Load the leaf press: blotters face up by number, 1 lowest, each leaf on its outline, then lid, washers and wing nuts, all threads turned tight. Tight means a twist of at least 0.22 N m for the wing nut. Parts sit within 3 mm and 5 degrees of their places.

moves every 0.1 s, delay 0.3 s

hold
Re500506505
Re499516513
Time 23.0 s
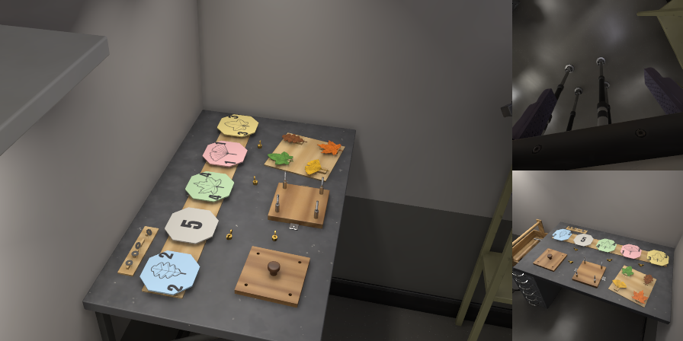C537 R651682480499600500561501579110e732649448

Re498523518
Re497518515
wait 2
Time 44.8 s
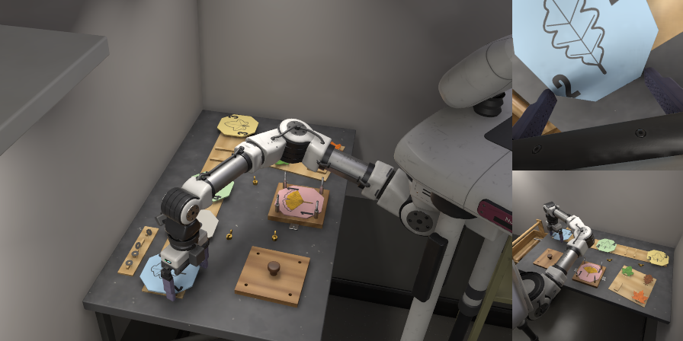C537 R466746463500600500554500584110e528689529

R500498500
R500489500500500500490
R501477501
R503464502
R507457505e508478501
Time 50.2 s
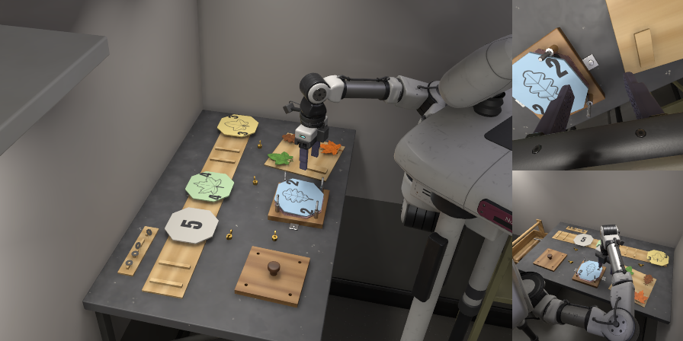C537 R542727559500600499550500586063e630686577

R491509562501496500500e484510506
R490510562501496500500e483508505
R490509559501496500500e479506505
R491508553501497500500e479505504
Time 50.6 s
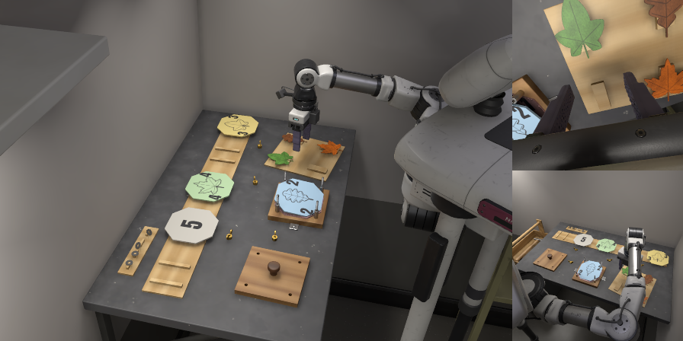C537 R538731589500600499545501590063e627690578

R494507540501498500500e482504503
R495505527501498501500e488503502
R497503513
R499501504
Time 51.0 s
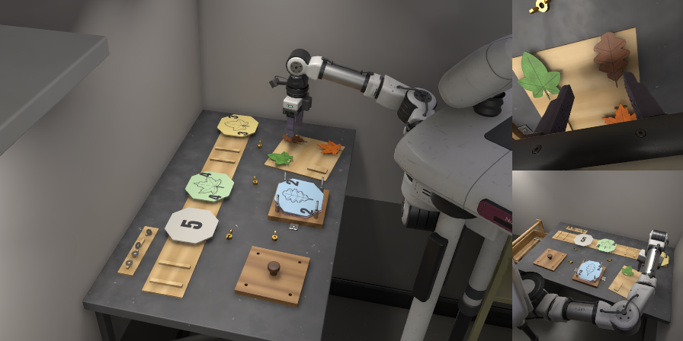C537 R535734611500600499540500592063e619693581

hold
hold
R498512501500499500500
R498524501500497500500
R498528501500497500500
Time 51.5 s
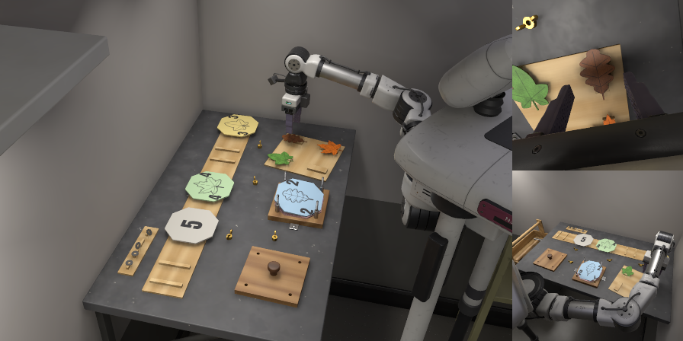C537 R534735618500600500539500592063e616694581

R499523500500498500491
R499513500
hold
hold
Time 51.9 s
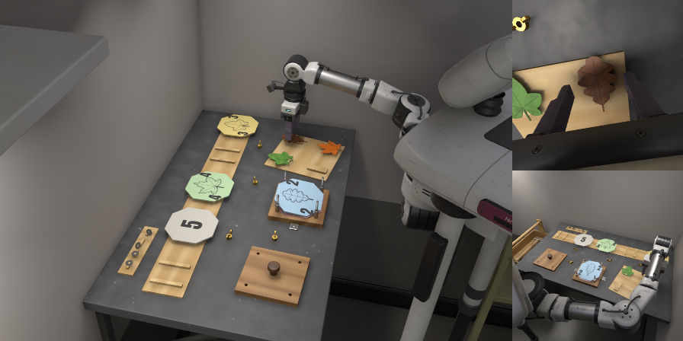C537 R534742618500600500536500593063e616699582

R500498500
R500488500e498490499
R500475499e497484498
R501462495e497480497
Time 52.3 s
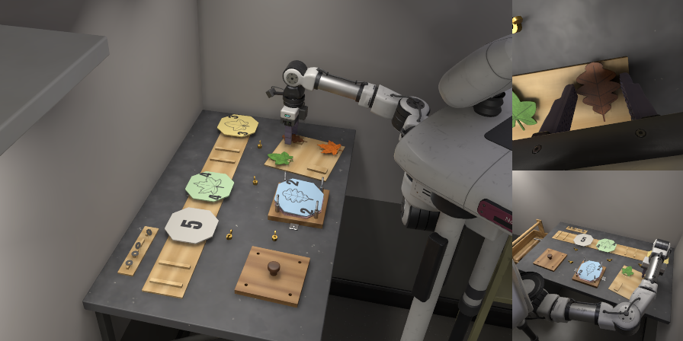C537 R533746618500600500535500594054e616701582

R500457490500499500500e497478496
R500467482
R500482472500498500500
R500494458500497500500e514485495
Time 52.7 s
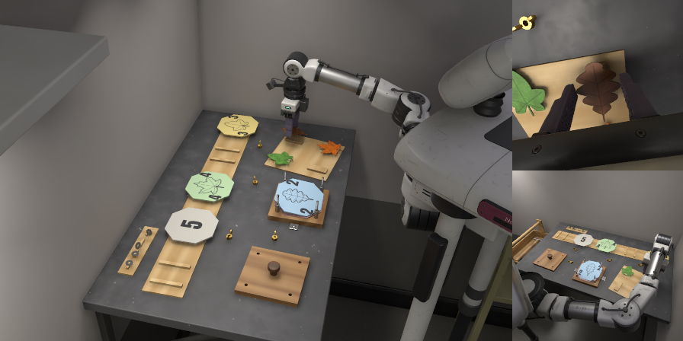C537 R534737617500600500535500594054e615695581

R500499446500496499500e516480493
R500500438500496499500e513486494
R500501435499496500500e509493496
R499501433499496500500e505494497
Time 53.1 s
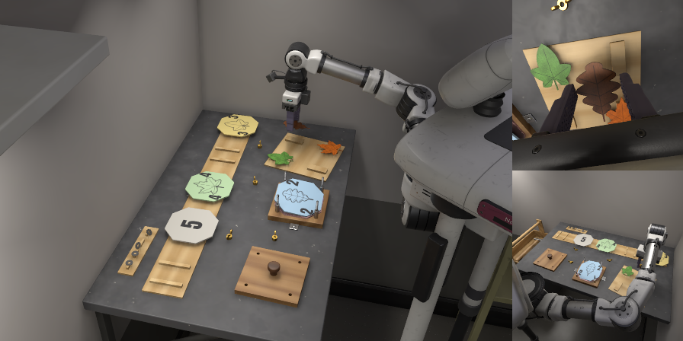C537 R533727605499600501532500595054e618688579

R499500433499496500500e499493498
R500501433499495500500
R500501433499495500500e488498501
R499500436500496500500e482498502
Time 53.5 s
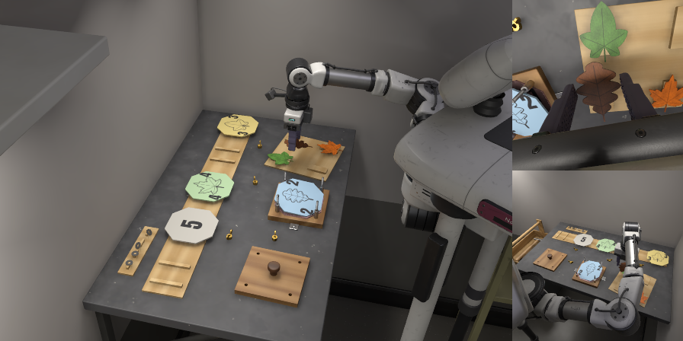C537 R533727582500600501527499596054e623683577

R499500442500496500500e480494500
R499501455499497500500
R499500470
R499500485499499500500
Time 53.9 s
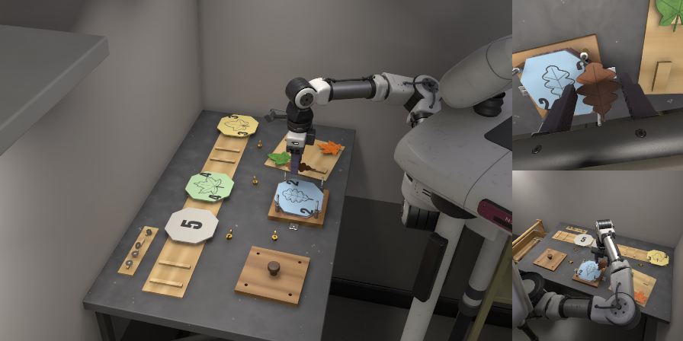C537 R533727550500600501520499598054e618681577

R500500495
hold
hold
R499509501
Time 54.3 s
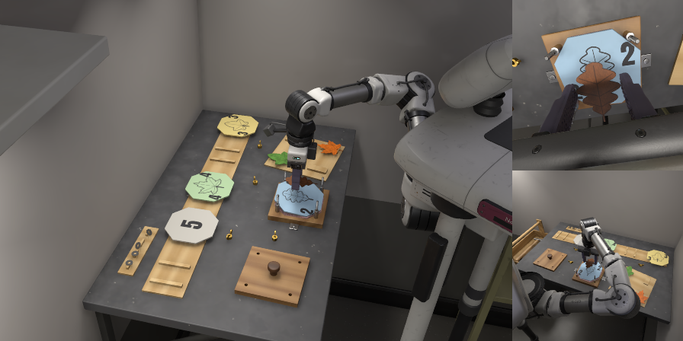C537 R533727536500600501517500599054e613679577

R499519501
R499528501
R499530501e500511504
R500524500
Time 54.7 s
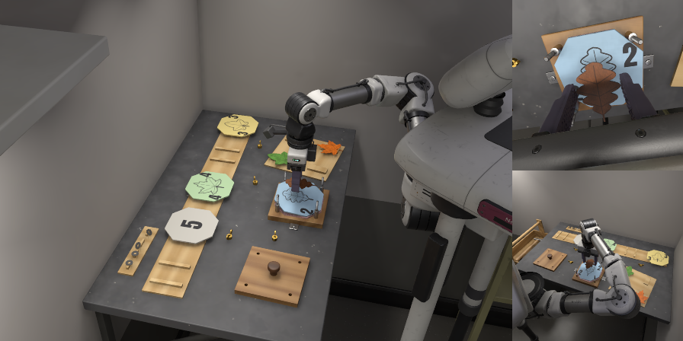C537 R533730536500600500517500599054e613680577

R500515500500500500508
R500513500
hold
hold
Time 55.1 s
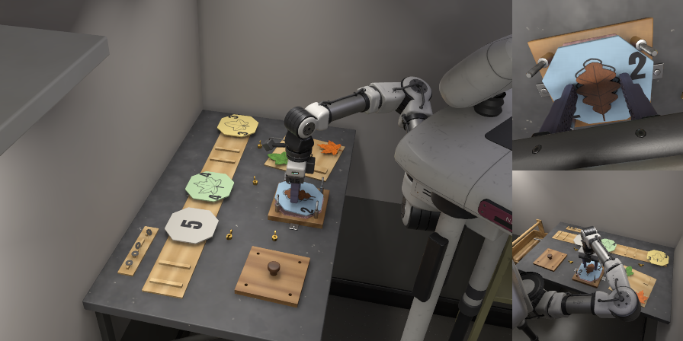C537 R532739536499600501517499599054e612684579

hold
hold
R500508501
R500503501
R500500500
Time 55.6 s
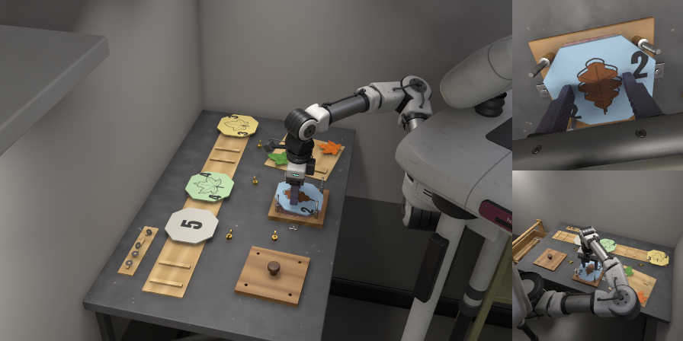C537 R532739535499600503517497598061e611683578

R500497500
R500493500
R501489500499499500540
R503484502500495500540
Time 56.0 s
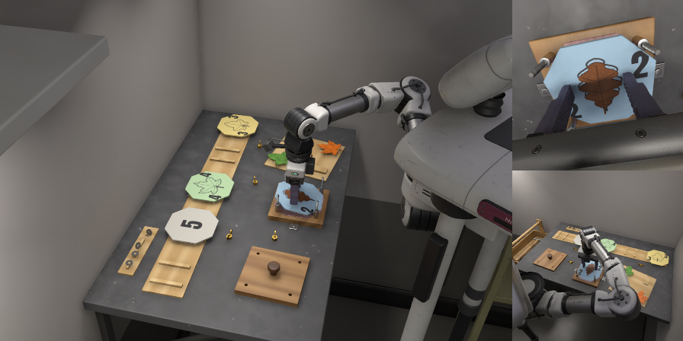C537 R532739536500600501517499599062e611683579

R505481504501489499540e504494498
R508484508503479499540e506498499
R510490510504471499540e508505501
R512495512505467499527
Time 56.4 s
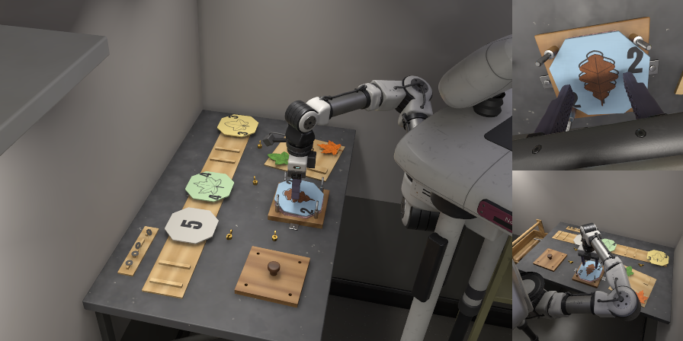C537 R533734536500600500514500599062e612683578

R512498513505466499500e513513503
R512500512505466500500e521501498
R512500512505466501500e524502497
R511500511505467501500e523508499
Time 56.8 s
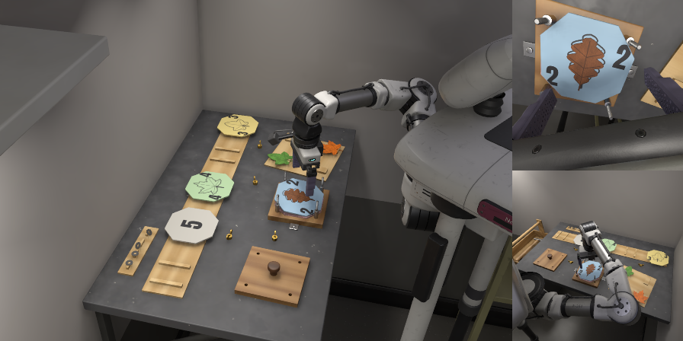C537 R537729540500600506475494597110e616685579

R509500511504470501500e524503496
R507500508503477501500e522499495
R505500505502485501500
R502500502500493501500
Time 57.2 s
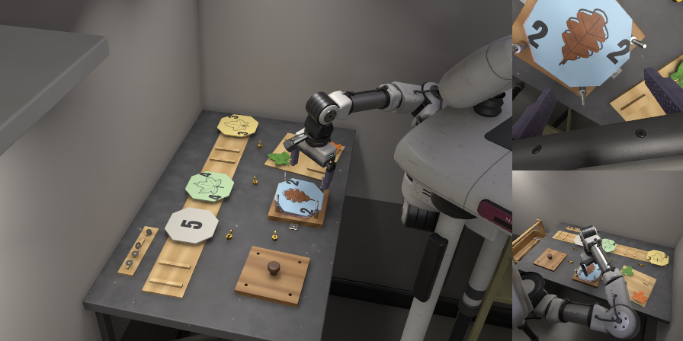C537 R542729546493599512428486568110e625687578

R501501501500498500500
R500500500
hold
hold
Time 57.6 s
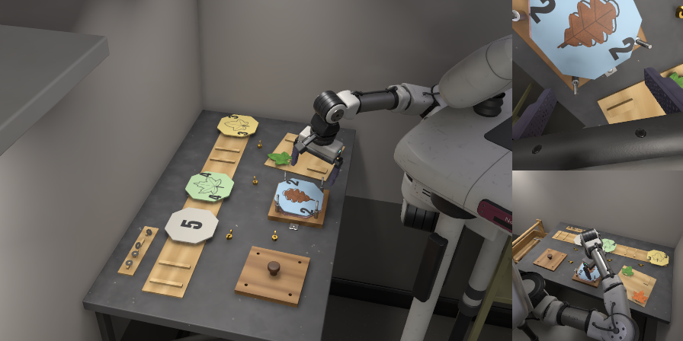C537 R544729548489599513417484553110e631689577

hold
R499506500499500499500
R498512501499500498500
R498516502
R498517502
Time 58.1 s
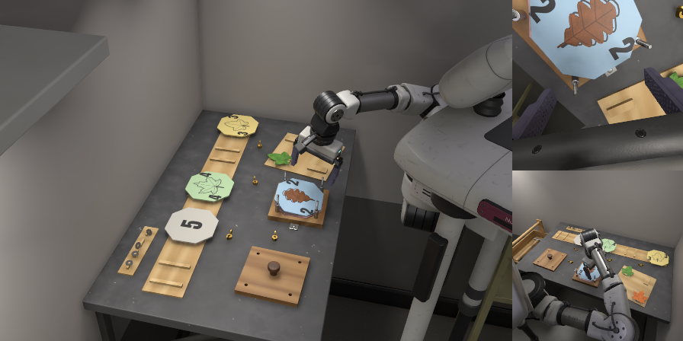C537 R544729548489599513417484553110e631688577

R499516502
R499514501e499503500
R498510500
R498507499
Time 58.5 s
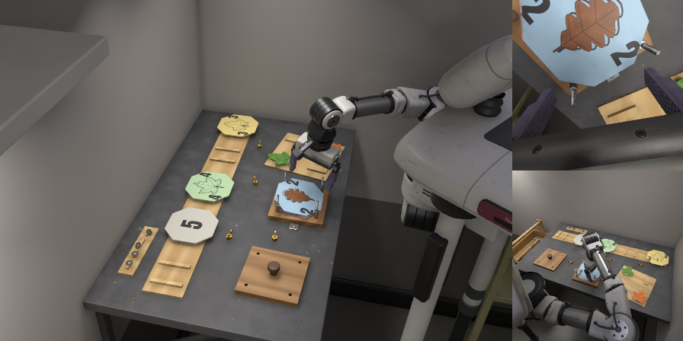C537 R543734548491599512416486553110e630691578

R498504498
R498503498
hold
R500500499
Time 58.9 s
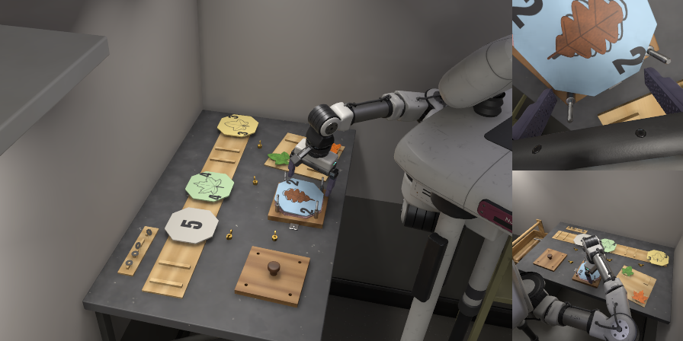C537 R543739548491599512416486553110e630693578

R500500499500501500490
R500500500
hold
hold
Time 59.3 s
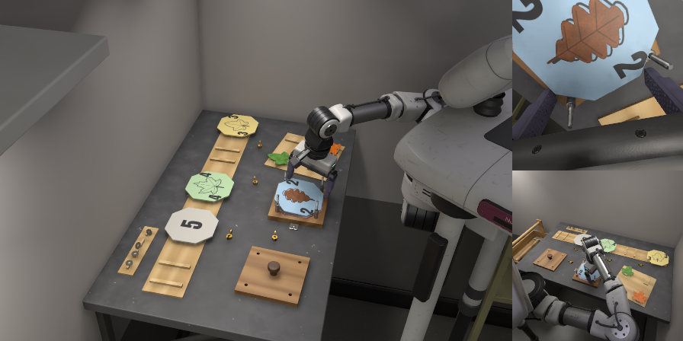C537 R542740548491599512416486553110e629693579

hold
hold
R500500500500500500492
hold
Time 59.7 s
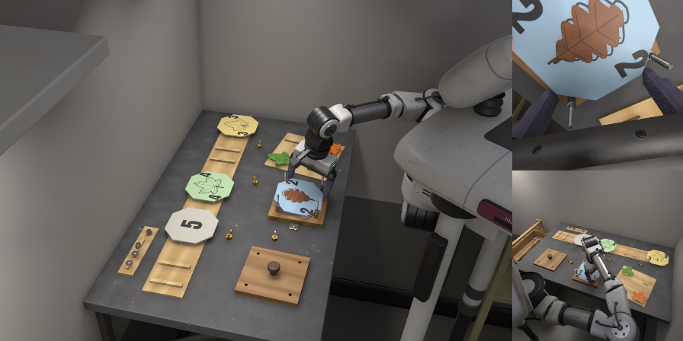C537 R542740548491599512417486554105e629693579

hold
R501500499
R501499499
R501499499
R501500499
R501501499498500499500
R501502499497500498500
R500503500497500497500
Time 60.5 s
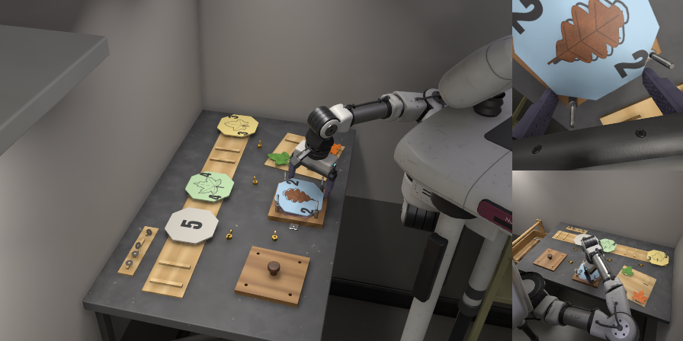C537 R542740547491599512417486554105e629693579

R500504500496500497500
R500504500495500497500
R500504500495501497500
R500504500495501497500
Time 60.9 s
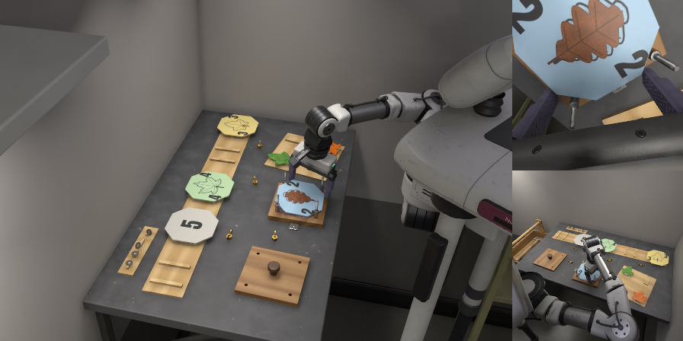C537 R543741547494599508416491554105e628694579

R500503499496500497510
hold
R500500500
hold
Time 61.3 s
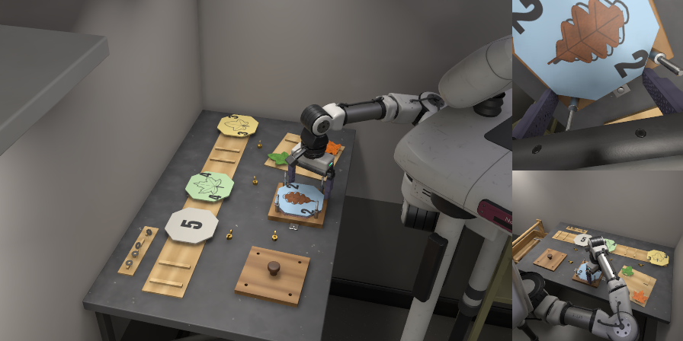C537 R543743547498600502417498555105e627696580

hold
hold
R500490500
R500479500e500488498
R500470499e500483497
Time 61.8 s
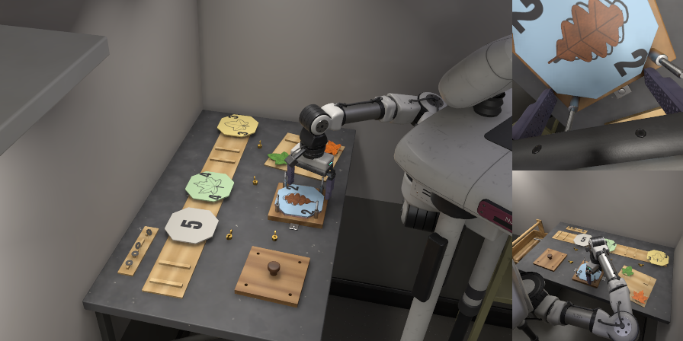C537 R543743547500600500416500555110e626696580

R499467501500501500500e499484497
R494474512500507500500e497486497
R488484525500514500500e497489498
R480492539500522500500e492491499
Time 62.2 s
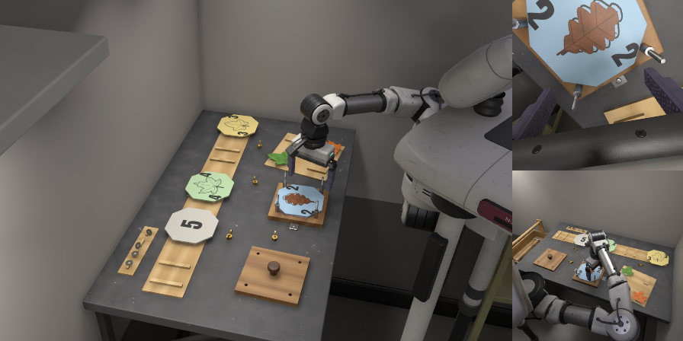C537 R543733547500600500417500555110e626692579

R475497549500527500500e487492500
R472500555500530500500e483493501
R471503557500531500500e479496502
R471505557500532501500e476498502
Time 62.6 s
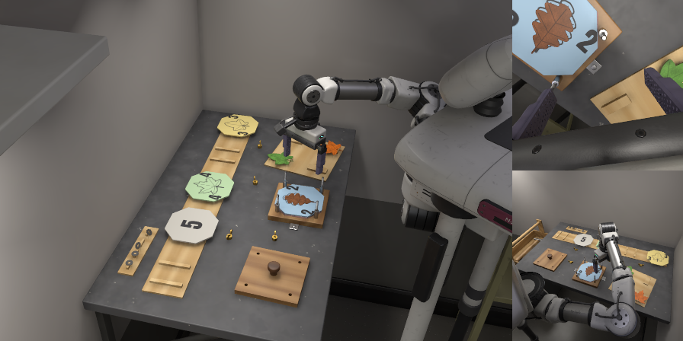C537 R536727560500600500433500574110e624687578

R471507557501532501500e472500502
R471507557501531500500e468501501
R470507556500531500500e463502500
R470507557501532501500e459504499
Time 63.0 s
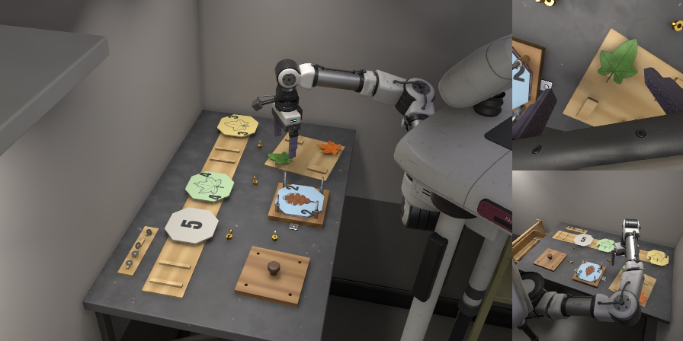C537 R524728584500600499473501596110e615685579

R471507556501531501500e453507498
R472507553501529500500e450508493
R475507549501527500500e446509490
R481505537501521500500e453508488
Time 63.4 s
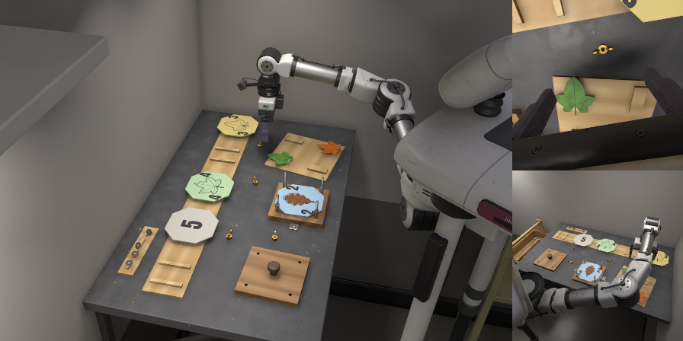C537 R512731608500600499519501598110e599686579

R487504524501513500500
R493502512501507501500
hold
R500501501501500500500
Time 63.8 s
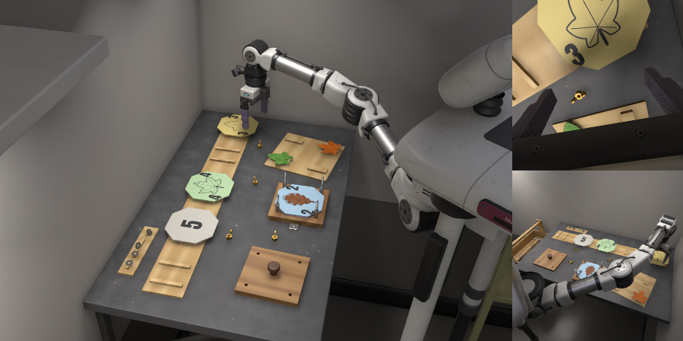C537 R503733626500600499552501586110e577689575

hold
R499502500
R500510501
R500519501500499500500
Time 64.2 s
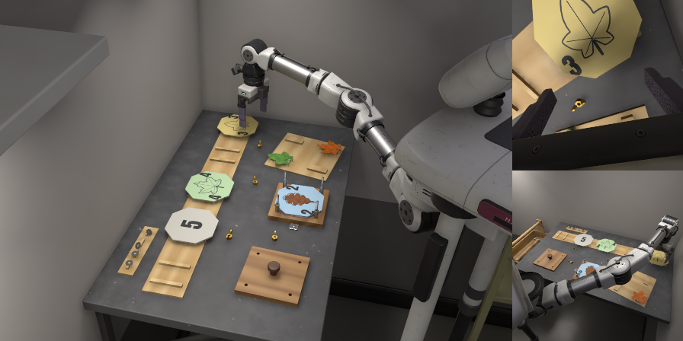C537 R502734628500600500555500584110e573690574

R500523501
R499522501
R498517501
R498512501
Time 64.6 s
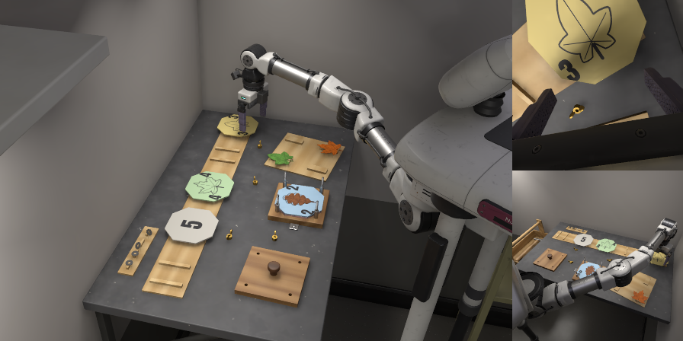C537 R502738629500600500554500584110e574692574

R498507501
R497504502500500500490
hold
hold
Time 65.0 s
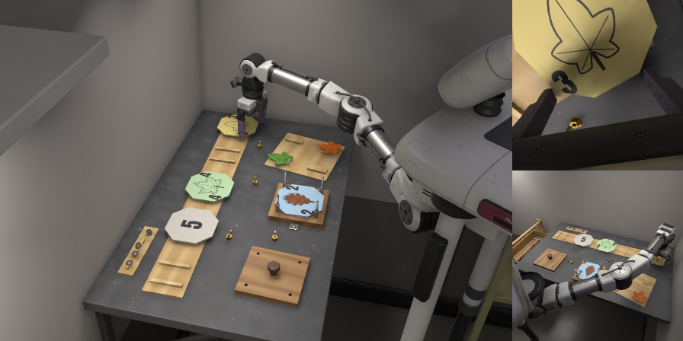C537 R502746629500600500554500584110e574696576

hold
hold
hold
R500498500
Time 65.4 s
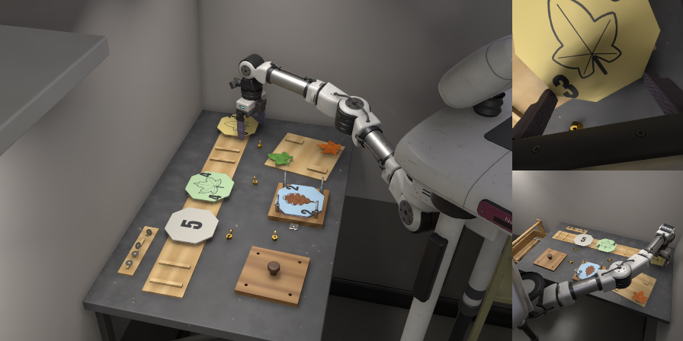C537 R501747629500600500554500584107e573697575

R500488500500500500490
R500476499
R502462495e499478494
R504456491
R508465483
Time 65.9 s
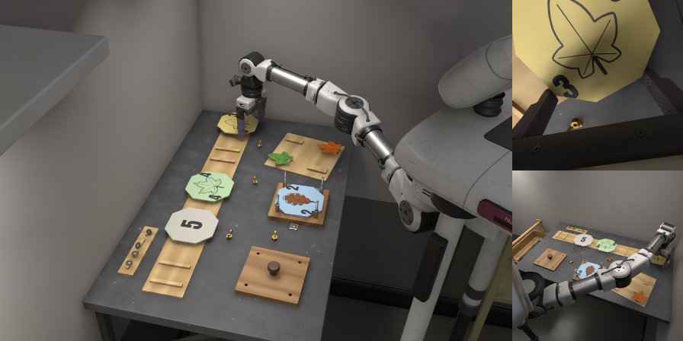C537 R501743630500600500554500584107e572696575

R512482475
R518494463
R522499452e553490511
R526500444e552489507
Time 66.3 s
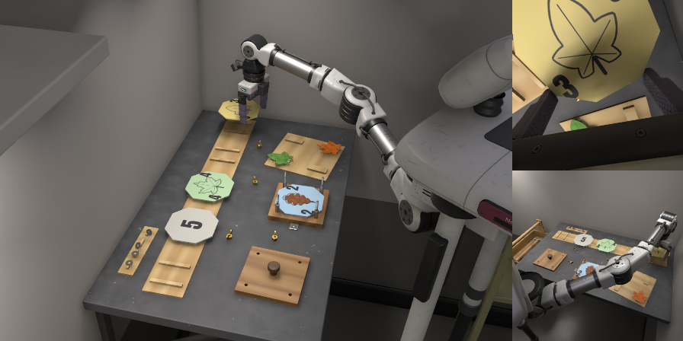C537 R503728624500600501554499584107e575688574

R527500440499501500500e547490503
R528501439e543491500
R528501439e538490497
R529500438499500499500e533491496
